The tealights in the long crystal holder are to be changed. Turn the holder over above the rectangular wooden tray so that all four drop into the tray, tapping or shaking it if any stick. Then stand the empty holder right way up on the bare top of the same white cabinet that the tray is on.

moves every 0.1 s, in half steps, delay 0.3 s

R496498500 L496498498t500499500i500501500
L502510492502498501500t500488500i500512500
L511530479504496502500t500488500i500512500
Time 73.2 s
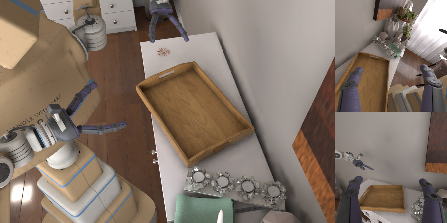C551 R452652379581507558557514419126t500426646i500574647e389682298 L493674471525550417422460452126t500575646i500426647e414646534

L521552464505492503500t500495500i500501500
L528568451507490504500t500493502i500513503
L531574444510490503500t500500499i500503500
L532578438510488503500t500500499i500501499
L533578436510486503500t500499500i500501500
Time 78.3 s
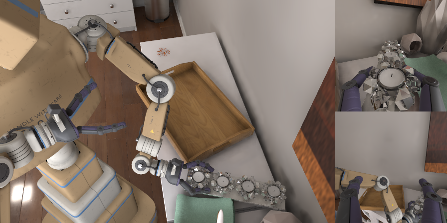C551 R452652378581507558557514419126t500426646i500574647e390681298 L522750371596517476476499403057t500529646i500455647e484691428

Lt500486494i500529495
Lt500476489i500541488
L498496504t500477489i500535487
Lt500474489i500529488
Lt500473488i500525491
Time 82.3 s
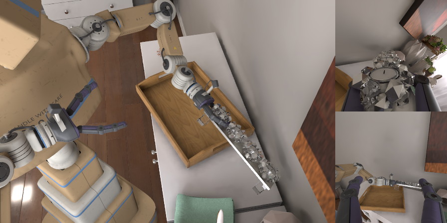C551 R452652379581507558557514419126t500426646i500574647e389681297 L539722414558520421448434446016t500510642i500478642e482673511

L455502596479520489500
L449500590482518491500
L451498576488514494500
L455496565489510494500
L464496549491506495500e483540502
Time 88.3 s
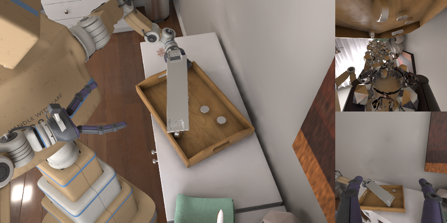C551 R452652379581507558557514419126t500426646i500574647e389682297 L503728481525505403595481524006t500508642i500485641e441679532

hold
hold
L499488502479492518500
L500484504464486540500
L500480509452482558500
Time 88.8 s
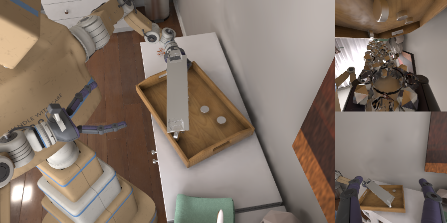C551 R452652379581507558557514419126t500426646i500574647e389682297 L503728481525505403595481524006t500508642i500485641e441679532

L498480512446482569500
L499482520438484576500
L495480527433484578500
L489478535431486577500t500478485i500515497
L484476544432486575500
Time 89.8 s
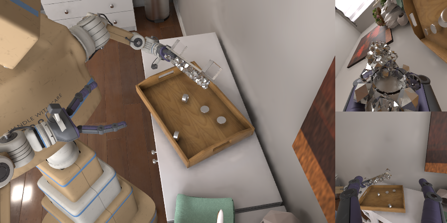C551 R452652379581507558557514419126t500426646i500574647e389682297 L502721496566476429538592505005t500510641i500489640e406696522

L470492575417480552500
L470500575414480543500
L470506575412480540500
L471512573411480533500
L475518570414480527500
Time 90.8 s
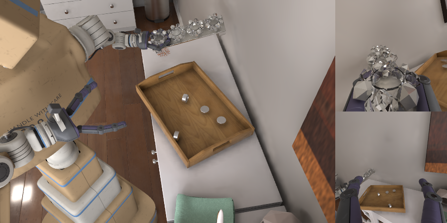C551 R452652379581507558557514419126t500426646i500574647e389682298 L489726536599490490492517402005t500510641i500488640e386706499

L486516531496482503500
R496498498 L490514524502486501500
L490514520504488502500
L491510513504492502500
L493506510503494499500
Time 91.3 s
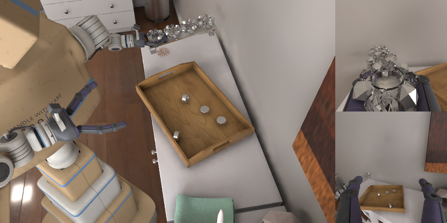C551 R452652379581507558557514419126t500426646i500574647e389682298 L485733547600498508508496400005t500509641i500487640e386708496

L495502504504496497500
L498496499505498496500
L499492497505500494500
L498492499506500492500
hold
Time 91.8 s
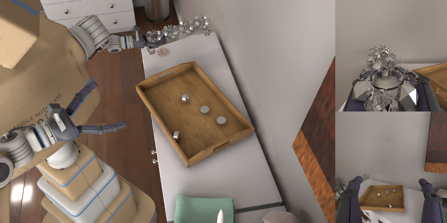C551 R452652379581507558557514419126t500426646i500574647e389682298 L484737550599503514514497401005t500509641i500487640e386709495

hold
hold
L497492496505500494500t500476485i500511500
L501496489505504494500
L506506476505512494500
L509518466505518494500
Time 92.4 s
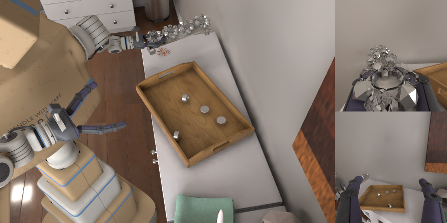C551 R452652379581507558557514419126t500426646i500574647e389682298 L484737550599501515515499401005t500509641i500487640e386709495

L510526463505520494500
L508530471504516493500
L506528480503510495500
L501518489
L498504495503502495500
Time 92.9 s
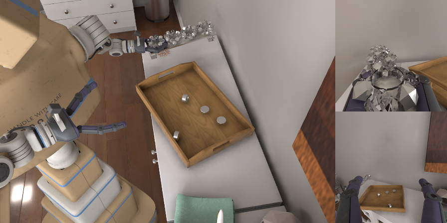C551 R452652379581507558557514419126t500426646i500574647e389682298 L486742543600499503503501400005t500509641i500487640e390709499

hold
hold
hold
hold
hold
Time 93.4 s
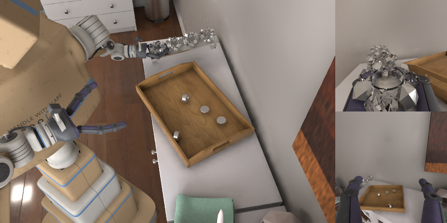C551 R452652379581507558557514419126t500426646i500574647e389682297 L487747541600499499499501400005t500509641i500487640e392710500

L497490496
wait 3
L498494499
L498498499
L499502497
L499504497
L498504499
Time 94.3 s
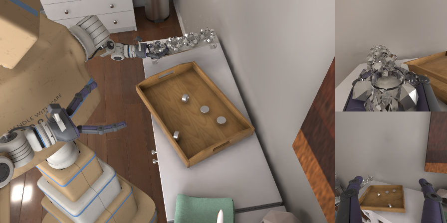C551 R452652379581507558557514419126t500426646i500574647e389682298 L487747541600499499499501400005t500509641i500487640e392710500

L498502499
L498502499
L496504498
L496508498
L496494498
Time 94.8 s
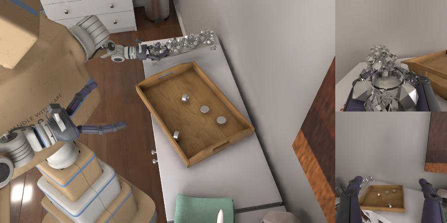C551 R452652379581507558557514419126t500426646i500574647e389682298 L487749541600499499499501400005t500509641i500487640e393711500

hold
hold
L496492498
hold
hold
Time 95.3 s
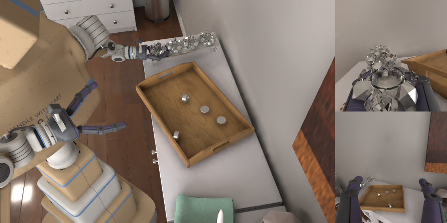C551 R452652379581507558557514419126t500426646i500574647e389682298 L487750541600500499499501400005t500509641i500487640e393711501

L499494497502500496500
L501496498503500499500
hold
hold
hold
L496496498499500497500t500487493i500505500
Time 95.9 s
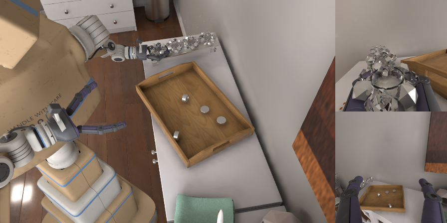C551 R452652379581507558557514419126t500426646i500574647e389682298 L487750541600502499499501400005t500509641i500487640e393710501

Lt500499500i500501500
Lt500502500i500498500
Lt500503500i500497501
Lt500513501i500487503
Lt500532503i500468506
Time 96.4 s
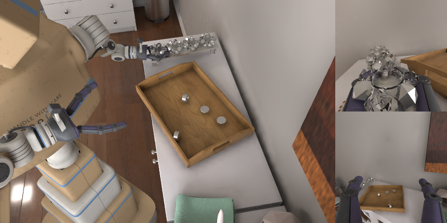C551 R452652379581507558557514419126t500426646i500574647e389682298 L487750541600503499499499400010t500512642i500486640e392710501

Lt500544502i500448504
Lt500534502i500438499
Li500455494
Lt500507500i500494499
Lt500503500i500513503
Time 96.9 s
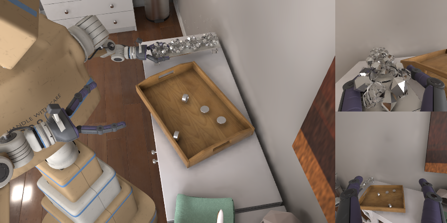C551 R452652379581507558557514419126t500426646i500574647e389682298 L487749541600501499499500400101t500556645i500438646e393710501

Li500515504
hold
Li500504501
hold
Le511512492
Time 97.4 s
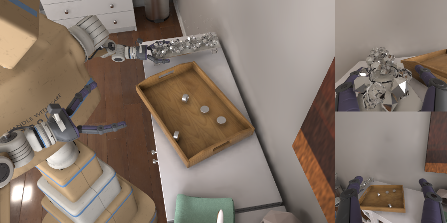C551 R452652379581507558557514419126t500426646i500574647e389682298 L487750541600501499499500400111t500563646i500436646e393710501

Le521522486
Le524524488
Le526520493
L497496501500500500500e530518495
Le533516497
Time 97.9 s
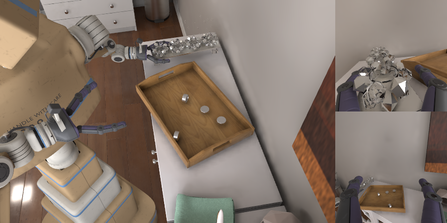C551 R452652379581507558557514419126t500426646i500574647e389682298 L487750541600501499499500400109t500563646i500438646e396714498

L500496500500500500500e531516496
L500496500500496500500e519516485
L499498502500490500500
L497496501500484500500
L498496504500480500500
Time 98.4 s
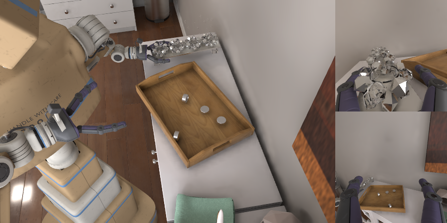C551 R452652379581507558557514419126t500426646i500574647e389682298 L487750541600501501501500400109t500563646i500438646e403719496

L497498505500480500500
L497494505500482500500
L494484503500484500500
L492470503500488500500
L489452499499492502500
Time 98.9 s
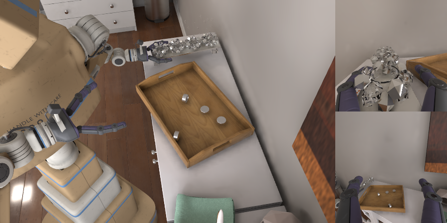C551 R452652379581507558557514419126t500426646i500574647e389682298 L487750543599502517517500401109t500563646i500438646e404724484

L484440496497496505500
L470432493495500513500
L459434492495502518500
L455442490496502521500
L458456490496504521500
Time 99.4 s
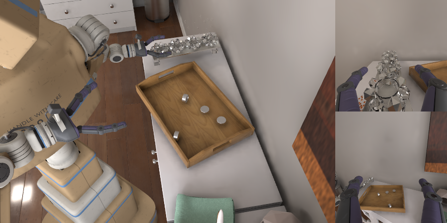C551 R452652378581507558557514419126t500426646i500574647e389682298 L484738543597507523523500403109t500563646i500438646e400725475

L466466491496504516500e479486514
L473474495496504512500e495494513
L486486497e503500508
hold
L497496501500500500500
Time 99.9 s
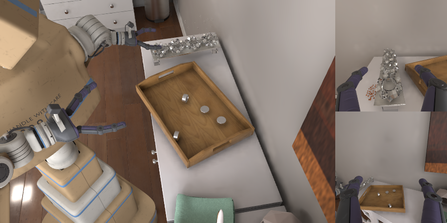C551 R452652378581507558557514419126t500426646i500574647e389682298 L474728540595524520521500402109t500563646i500438646e393721477

hold
hold
hold
hold
L497500501
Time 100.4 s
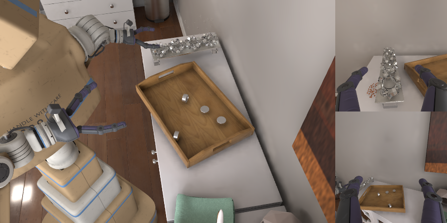C551 R452652378581507558557514419126t500426646i500574647e389682298 L474727540595525520520500402109t500563646i500438646e393721477

hold
hold
hold
hold
hold
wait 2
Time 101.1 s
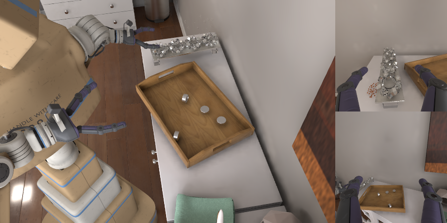C551 R452652378581507558557514419126t500426646i500574647e389682298 L474728540595525520520500402109t500563646i500438646e393721477

hold
hold
hold
hold
hold
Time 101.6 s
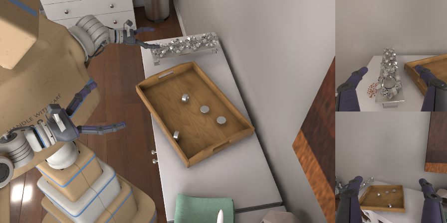C551 R452652378581507558557514419126t500426646i500574647e389682298 L474728540595525520520500402109t500563646i500438646e393721477

done
